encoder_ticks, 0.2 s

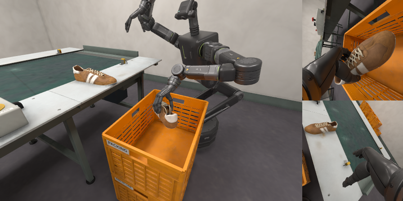R joints 137 27 -69 95 -98 111 -111, 530 -96 1048, 0 0 -100, 100 -10 0, 96, tips 15 -12 123, 21 106 124, 4 106 125, -13 107 122, -28 104 102. L joints 102 79 -98 130 34 -76 51, 491 391 684, 1 45 -89, -100 4 1, 68, tips 15 -5 124, 20 -88 125, 4 -87 126, -13 -84 122, -28 -83 109. Torso joints 88. Camera 746 969 1113, -26 -82 -51, -96 29 0
3612,2357,1268,3127,930,3308,787,96,15,-12,123,21,106,124,4,106,125,-13,107,122,-28,104,102,3207,2946,937,3526,2433,1179,2625,68,15,-5,124,20,-88,125,4,-87,126,-13,-84,122,-28,-83,109,88

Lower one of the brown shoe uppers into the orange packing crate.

3612,2357,1268,3126,930,3308,787,96,15,-12,123,21,106,124,4,106,125,-13,107,122,-28,104,102,3132,2882,917,3461,2370,1132,2769,53,16,-30,122,21,-74,125,4,-80,125,-12,-81,122,-27,-84,109,87
